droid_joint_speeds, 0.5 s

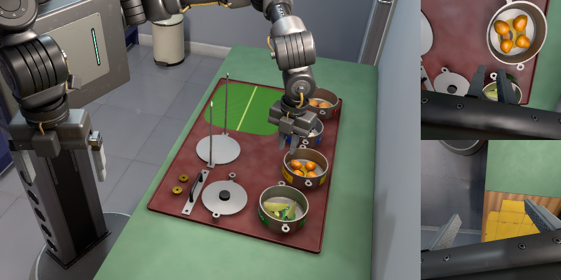R joints 147 30 -125 117 -66 41 -139, 440 -240 361, 0 0 -100, 76 65 0, 110. L joints 106 32 -118 86 -71 15 58, 584 304 134, 0 0 -100, 100 9 0, 21. Torso joints 739. Base. Camera 950 -485 867, -48 60 -64, 78 63 1

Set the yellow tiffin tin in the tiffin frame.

[0.00, 0.00, 0.00, 0.01, 0.00, -0.01, 0.01, 0.00, -0.17, 0.14, 0.07, 0.04, 0.03, -0.16, 0.82, 0.81, 0.003, 0.000, 0.000, 0.000]
